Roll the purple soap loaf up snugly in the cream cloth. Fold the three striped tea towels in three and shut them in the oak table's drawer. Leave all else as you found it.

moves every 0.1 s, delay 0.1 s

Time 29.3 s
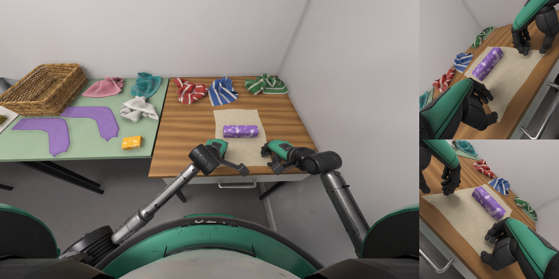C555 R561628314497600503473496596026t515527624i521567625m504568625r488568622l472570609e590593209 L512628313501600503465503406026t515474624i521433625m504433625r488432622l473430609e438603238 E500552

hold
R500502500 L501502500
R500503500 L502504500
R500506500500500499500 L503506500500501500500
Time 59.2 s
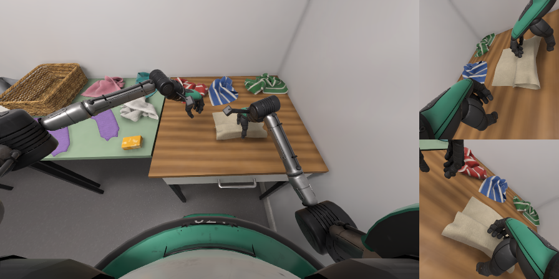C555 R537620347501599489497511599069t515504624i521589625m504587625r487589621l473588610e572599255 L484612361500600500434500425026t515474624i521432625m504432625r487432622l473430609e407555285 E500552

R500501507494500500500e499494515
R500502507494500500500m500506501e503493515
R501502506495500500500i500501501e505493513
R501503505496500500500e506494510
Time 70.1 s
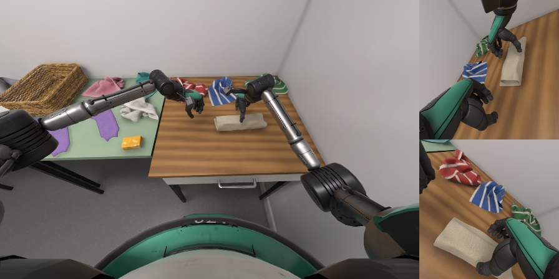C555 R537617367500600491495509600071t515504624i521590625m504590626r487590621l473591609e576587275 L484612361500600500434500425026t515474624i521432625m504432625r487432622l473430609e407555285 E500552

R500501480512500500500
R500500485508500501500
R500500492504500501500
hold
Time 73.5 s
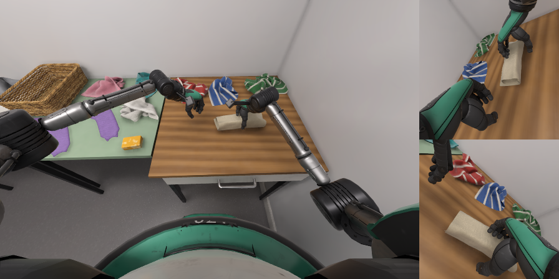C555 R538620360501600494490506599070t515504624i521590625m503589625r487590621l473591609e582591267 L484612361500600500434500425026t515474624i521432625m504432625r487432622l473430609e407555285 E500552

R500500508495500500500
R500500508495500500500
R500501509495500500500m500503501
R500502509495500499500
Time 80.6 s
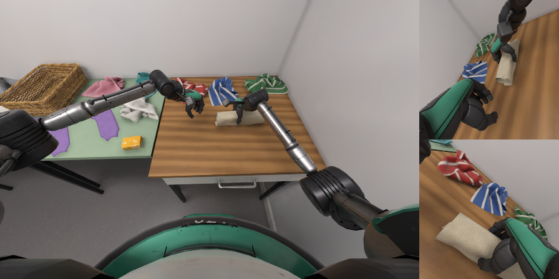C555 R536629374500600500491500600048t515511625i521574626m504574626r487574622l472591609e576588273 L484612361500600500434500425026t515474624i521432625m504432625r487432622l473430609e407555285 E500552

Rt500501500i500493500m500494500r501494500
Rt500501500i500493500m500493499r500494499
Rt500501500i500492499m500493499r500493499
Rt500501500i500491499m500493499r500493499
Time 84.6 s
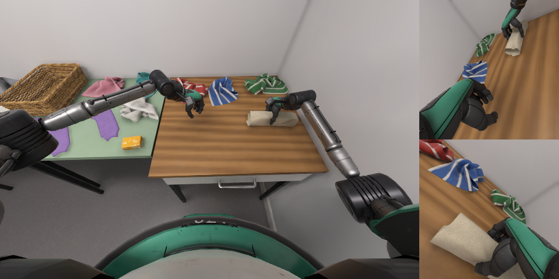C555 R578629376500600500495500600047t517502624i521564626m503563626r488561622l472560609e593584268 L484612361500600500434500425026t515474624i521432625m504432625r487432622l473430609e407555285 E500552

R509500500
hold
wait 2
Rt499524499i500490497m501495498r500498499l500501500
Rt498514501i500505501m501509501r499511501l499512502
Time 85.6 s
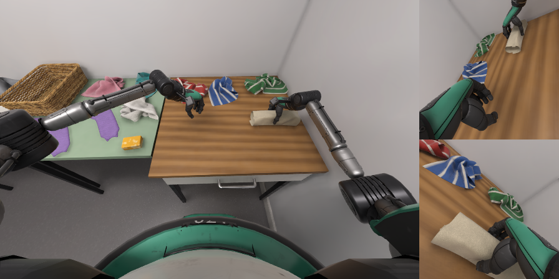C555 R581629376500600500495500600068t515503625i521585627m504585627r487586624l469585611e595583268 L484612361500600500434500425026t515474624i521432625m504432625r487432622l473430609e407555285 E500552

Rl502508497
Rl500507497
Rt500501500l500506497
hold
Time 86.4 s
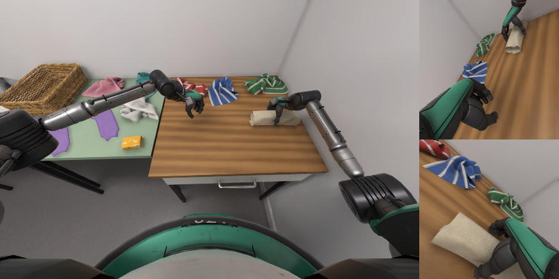C555 R581629376500600500495500600090t515495624i521599625m504599625r487600622l473597606e595583268 L484612361500600500434500425026t515474624i521432625m504432625r487432622l473430609e407555285 E500552

R500489496
R498484496
R497481495501499500500
R496477495503498500500
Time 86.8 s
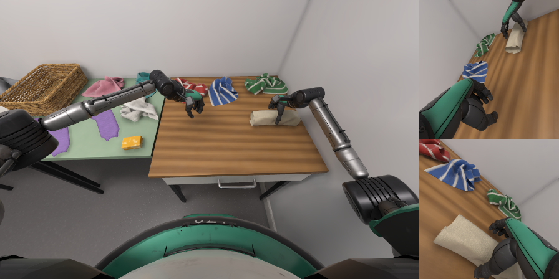C555 R581624374500600500495500600090t515495624i521599625m504599625r487600622l473597606e596583267 L484612361500600500434500425026t515474624i521432625m504432625r487432622l473430609e407555285 E500552

R495476494503498500500
R495479496502498500500
R497485497502498500500
R498492498
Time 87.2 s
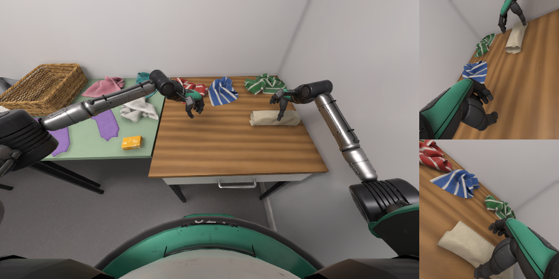C555 R579615373500600504492496600090t515495624i521599625m504599625r487600622l473597606e599582265 L484612361500600500434500425026t515474624i521432625m504432625r487432622l473430609e407555285 E500552

R499497499
hold
hold
hold
B505501500
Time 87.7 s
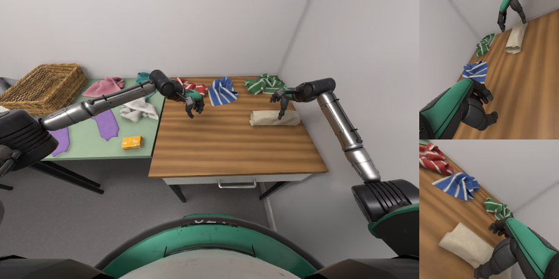C555 R579613372500600505491495599090t515495624i521599625m504599625r487600622l473597606e599582265 L484612361500600500434500425026t515474624i521432625m504432625r487432622l473430609e407555285 E500552

B514502500
B523503500
B529503500
B533504501
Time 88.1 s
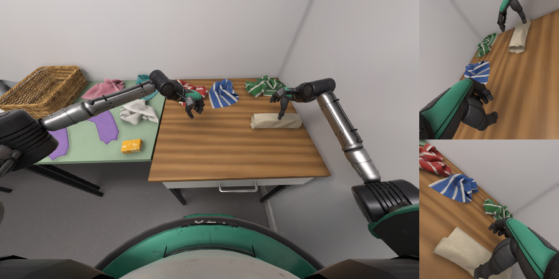C555 R579613373500600506491494599090t515495624i521599625m504599625r487600622l473597606e600582264 L484612361500600501434500425026t515474624i521432625m504432625r487432622l473430609e408555285 E500551

B533504501
B529504500
B521502500
L500498498500500500500 B512501500
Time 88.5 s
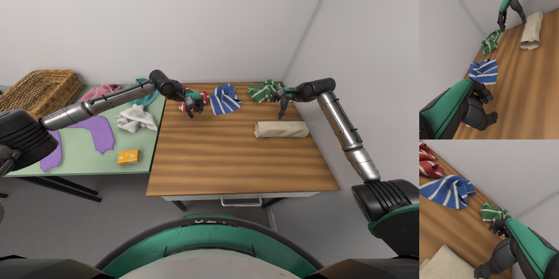C555 R579614372500600505491495599090t515495624i521599625m504599625r487600622l473597606e600582263 L484612361500600500434500425026t515474624i521432625m504432625r487432622l473430609e408555283 E500552

hold
hold
hold
hold
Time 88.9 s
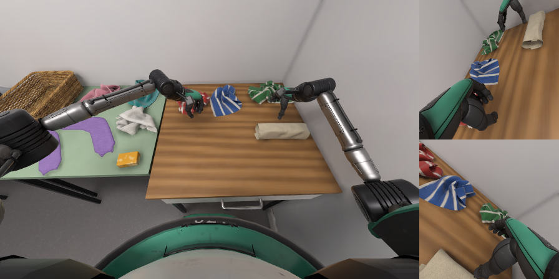C555 R579613372500600505491495599090t515495624i521599625m504599625r487600622l473597606e599582265 L484612361500600500434500425026t515474624i521432625m504432625r487432622l473430609e407555286 E500552

L500501501
hold
hold
hold
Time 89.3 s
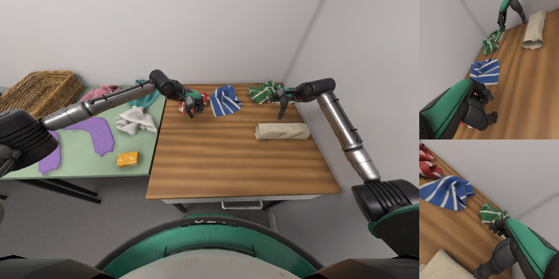C555 R579613372500600505491495599090t515495624i521599625m504599625r487600622l473597606e599582264 L484612361500600500434500425026t515474624i521432625m504432625r487432622l473430609e408555285 E500552

hold
Le501506498
Le502511497
Lt500502500i500498500m500498500r500498500l500498500e503514496
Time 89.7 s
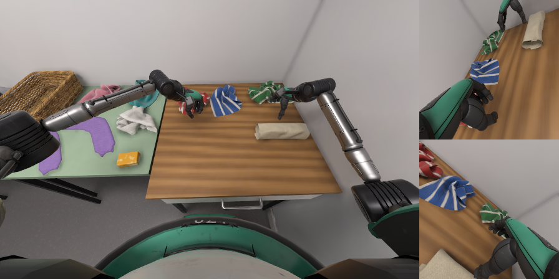C555 R579613372500600505491495599090t515495624i521599625m504599625r487600622l473597606e599582265 L484612361500600500434500425026t515474624i521432625m504432625r487432622l473430609e408556285 E500552

L504501503500499500500t500508500i500493500m500492500r500493500l500492500
L510502508501498500500t500513500i500487500m500487500r500488500l500487500
L518505515501497499500t500512500r500489500
L524507521501496499500i500493500m500493500
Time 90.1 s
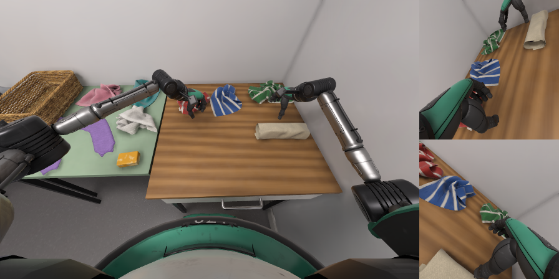C555 R579613372500600505491495599090t515495624i521599625m504599625r487600622l473597606e600582265 L487613363500600500436500424044t515483624i521423625m504423625r487423622l472420610e411560285 E500552

L528509524501495499500
L529509524502494499500l500499500
L529509524502494499500
L529509524502494499500
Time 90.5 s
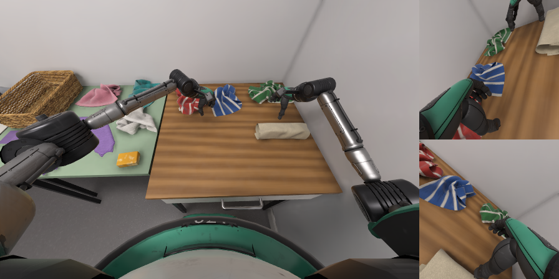C555 R579613372500600505491495599090t515495624i521599625m504599625r487600622l473597606e599582264 L498617373501600502441502419054t515488624i521419625m504419625r487419622l472416610e423562291 E500552

L529509524502495499500
L528509524502495499500
L523511521502496499500
L515516516
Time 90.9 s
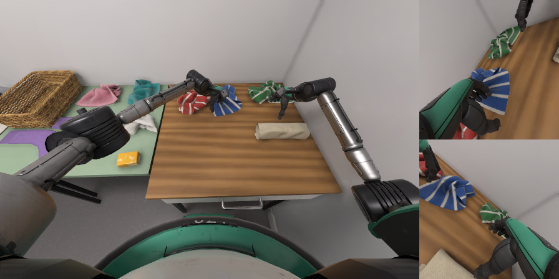C555 R579613372500600505491495599090t515495624i521599625m504599625r487600622l473597606e599582264 L509620383503600503447504415054t515488624i521419625m504419625r487419622l472416610e441561295 E500552

L510519513
L508520512
L507517509
L504513505
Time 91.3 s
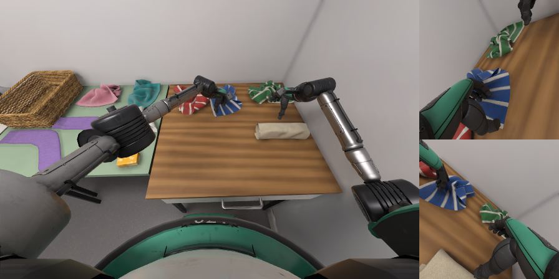C555 R579613372500600505491495599090t515495624i521599625m504599625r487600622l473597606e600582265 L513628389503600504448505415054t515488624i521419625m504419625r487419622l472416610e457560296 E500552

L501509502e521492498
L500508501e520493497
L499507500e514496497
L500508497e505501498
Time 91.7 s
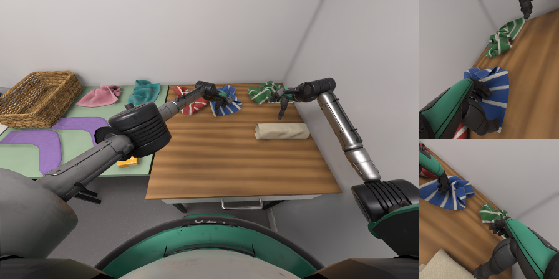C555 R579613372500600505491495599090t515495624i521599625m504599625r487600622l473597606e599582265 L514632390503600504448505415054t515488624i521419625m504419625r487419622l472416610e467557295 E500552

Le500501499
hold
L499503499
hold
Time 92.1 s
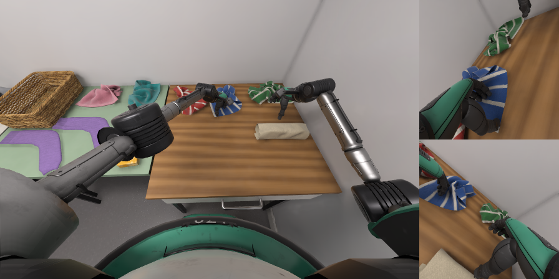C555 R579613372500600505491495599090t515495624i521599625m504599625r487600622l473597606e599582265 L514633389503600505448505415053t515487624i521419625m504419625r487419622l472416610e468558295 E500552

hold
Lt500499500i500501500m500501500r500501500
Lt500493500i500507500m500506500r500507500l500505500
Lt500488500i500512500m500512500r500512500l500511500
Li500512500m500512500r500512500
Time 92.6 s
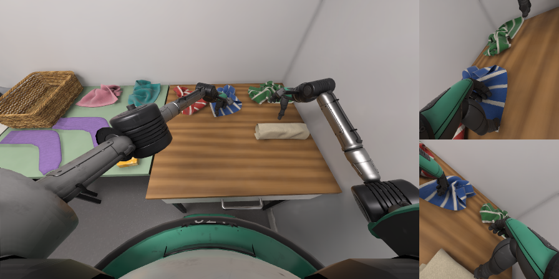C555 R579613372500600505491495599090t515495624i521599625m504599625r487600622l473597606e599582265 L514633389502600504448505415048t515486624i521423625m504422625r487422622l472419610e467558295 E500552

Lt500489500i500512500m500512500r500512499l500510500
L500503500t500490500i500505500m500505500r500506500l500510500
Li500505500m500505500r500505500l500504500
Lt501500500i500502500m500501500r500505500l500506499
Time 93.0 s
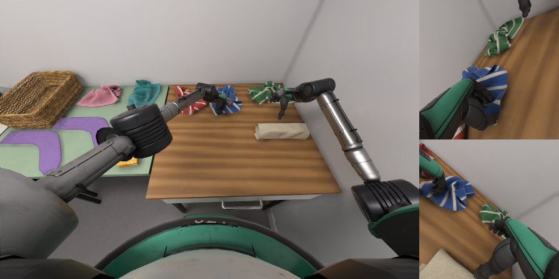C555 R579613372500600505491495599090t515495624i521599625m504599625r487600622l473597606e599582265 L514633389503600504448505415023t515473624i521435625m504434625r487435622l472432610e468558295 E500552

Lt501496498i500505499m500503499r500506500l500507500
Lt501492498i500507499m500504499r500506500l500508500
hold
hold
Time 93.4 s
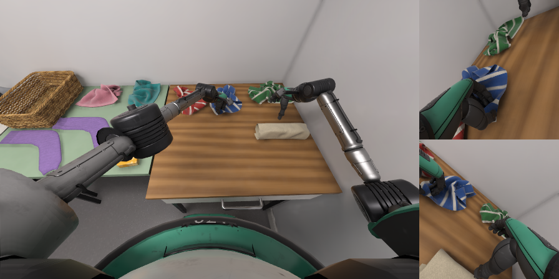C555 R579613372500600505491495599090t515495624i521599625m504599625r487600622l473597606e599582265 L514634389503600504448505415012t515467623i521441625m504438624r487442622l472440610e468558295 E500552

Lt501497499i500503499m500503500r500502500l500502500
Lr500502500l500502500
Lt500499500r500502500
Lt500502501
Lt499503502i500499501r500501500l500501500
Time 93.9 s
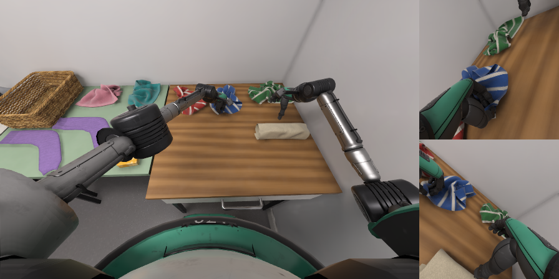C555 R579613372500600505491495599090t515495624i521599625m504599625r487600622l473597606e599582265 L514634389503600505448505415004t516463622i521445624m504441624r487445622l472443609e468558295 E500552

Lt500501501i500500501r500501500
Lt501490497i499506498m500504499r500502500l500502500
Lt503476489i499515494m500508497
Lt504468483i499519491m500511496r500502500l501502500
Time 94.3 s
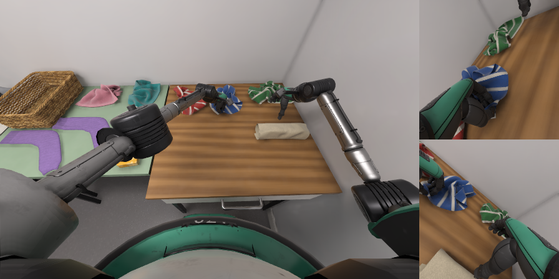C555 R579613372500600505491495599090t515495624i521599625m504599625r487600622l473597606e599582265 L514634389503600504448505415001t516461622i521446624m504443624r487446622l472444610e468558295 E500552

hold
L500501500t504469483i499519491m501510496r500502500l500502500
Lt505468482i501521491m501510496r500502500l500502500
Lm501511496r500503500l500502500
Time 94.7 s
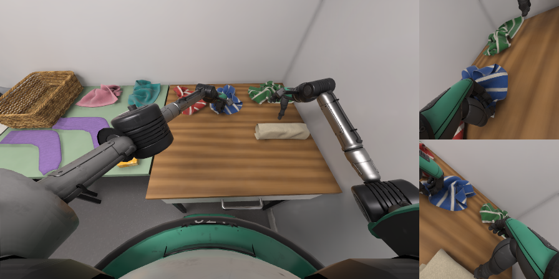C555 R579613372500600505491495599090t515495624i521599625m504599625r487600622l473597606e599582265 L514634389503600505448505415000t515460622i519445624m504445624r487448622l472446610e468558295 E500552

Lt505467482i500522490l500502500
Lt505466481i500522490m501512495r500502500l500502500
Lt505465481i500523490r500502500l500502500
hold
Lt505464480i499523489m500512494l500502500
